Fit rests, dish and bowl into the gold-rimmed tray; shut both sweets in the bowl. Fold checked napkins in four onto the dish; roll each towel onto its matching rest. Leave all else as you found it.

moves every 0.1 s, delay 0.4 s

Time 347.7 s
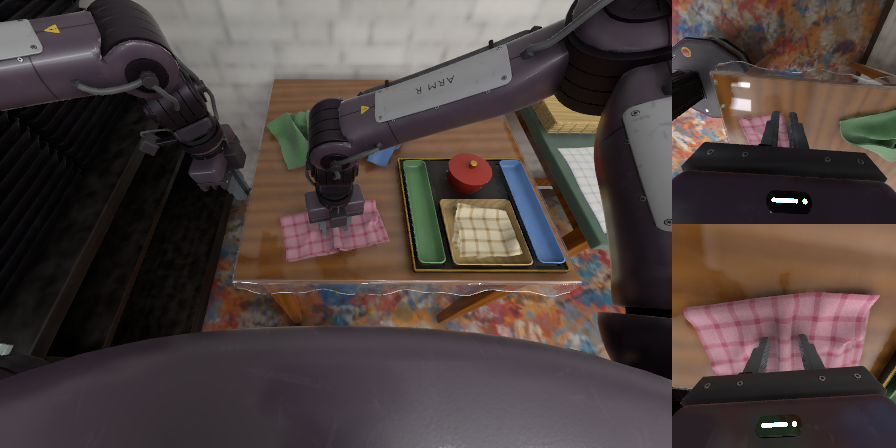C560 R501639324500600500598500521042e563531309 L454614332514599500500500600013e391530283 E500560

hold
hold
hold
R501503499500500500503
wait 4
R501503499500500500497
hold
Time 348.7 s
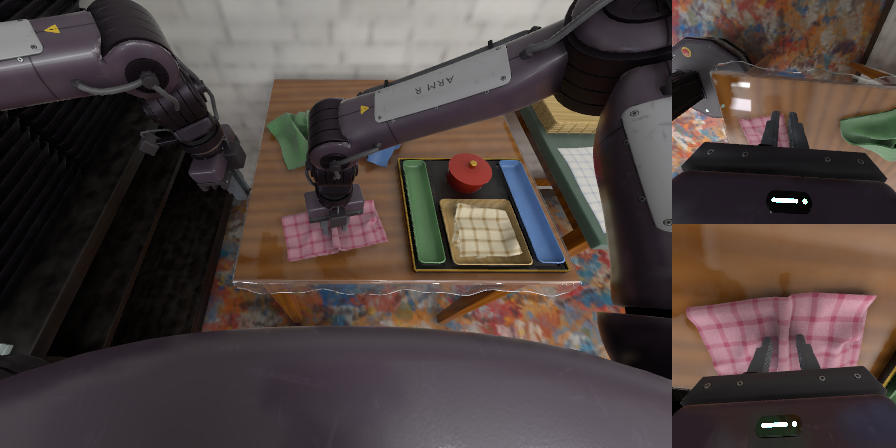C560 R501639324500600500598500521034e563531309 L454614332514599500500500600013e391530283 E500560

hold
R501503499500500500495
R501502499
R502502499500500500495
hold
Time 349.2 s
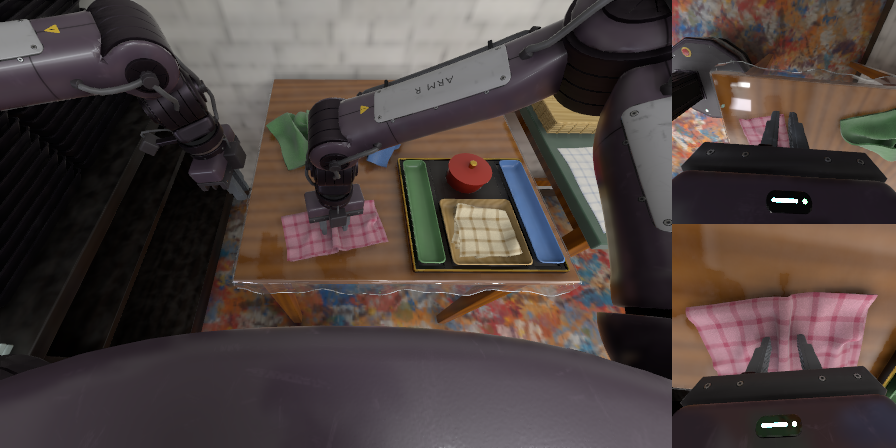C560 R501639324500600500598500521034e563531309 L454614332514599500500500600013e391530283 E500560

R501502499500500500495
hold
R501502499500500500495
hold
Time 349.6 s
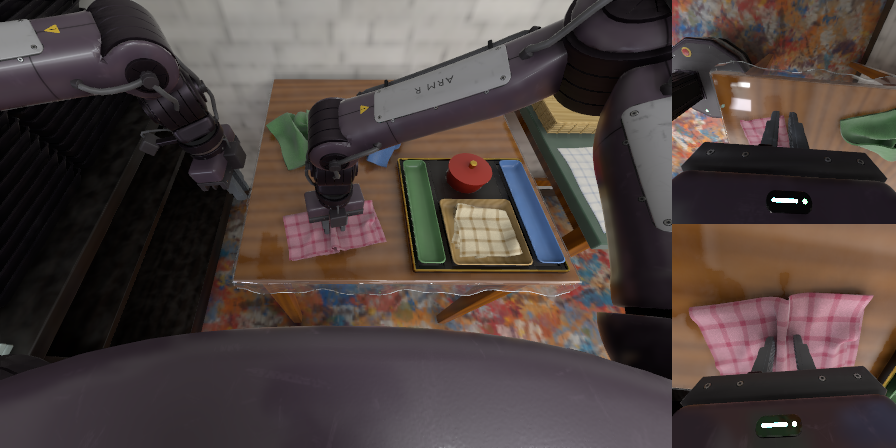C560 R501639324500600500598500521026e563531309 L454614332514599500500500600013e391530283 E500560

R501503498
hold
R501502499
hold
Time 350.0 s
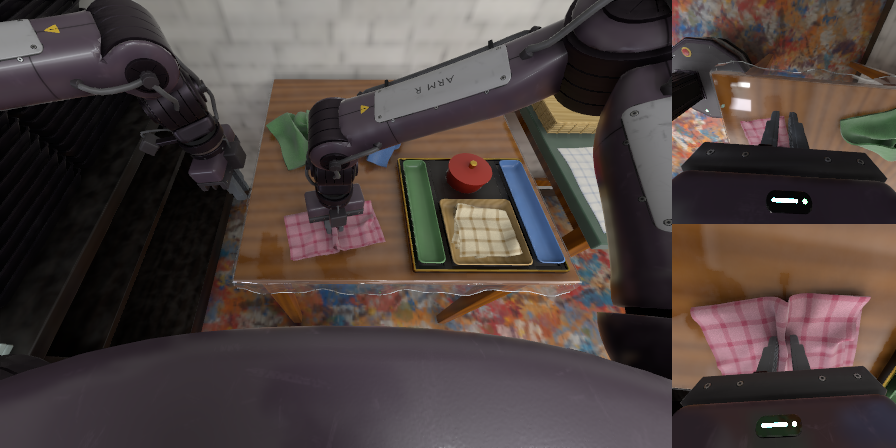C560 R501639324500600500598500521017e563531309 L454614332514599500500500600013e391530283 E500560

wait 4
R501503498500500500495
hold
R501502499
hold
R501502499500499500496
hold
R501503498500500500497
hold
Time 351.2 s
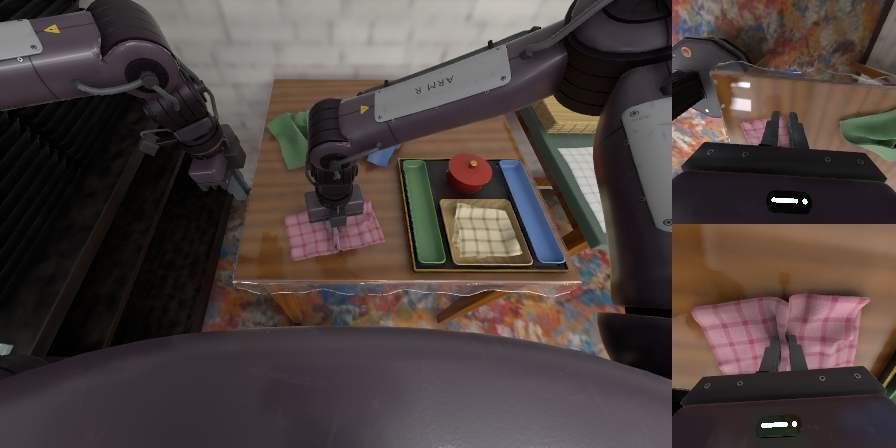C560 R501639324500600500598500521013e563531309 L454614332514599500500500600013e391530283 E500560

R501502499500500500497
hold
hold
hold
